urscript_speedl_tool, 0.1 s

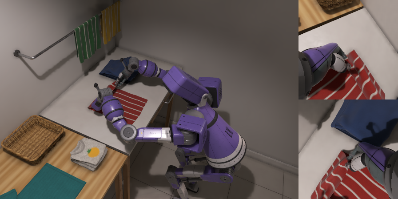R -185 1135 1350, -61 61 -51, -1 64 77, 0, tips 16 48 122, 22 55 126, 4 50 123, -12 48 122. L -279 1136 1151, 2 61 79, 60 -64 48, 0, tips 13 -46 121, 17 -56 125, 4 -54 123, -13 -52 122. Base. Camera 2032, 4 69 72, 100 -5 0

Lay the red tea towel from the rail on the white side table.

speedl(in_tool([-0.069, 0.002, 0.002, -0.06, -0.26, 0.23]), a=5) # right
rq_move(255) # right
set_thumb([0.000, 0.000, 0.000]) # right
set_index([0.000, 0.000, 0.000]) # right
set_middle([0.000, 0.000, 0.000]) # right
set_ring([0.000, 0.000, 0.000]) # right
speedl(in_tool([-0.067, -0.001, 0.007, 0.07, -0.24, -0.27]), a=5) # left
rq_move(255) # left
set_thumb([0.000, 0.000, 0.000]) # left
set_index([0.000, 0.000, 0.000]) # left
set_middle([0.000, 0.000, 0.000]) # left
set_ring([0.000, 0.000, 0.000]) # left
set_base([0.000, 0.000, 0.00])
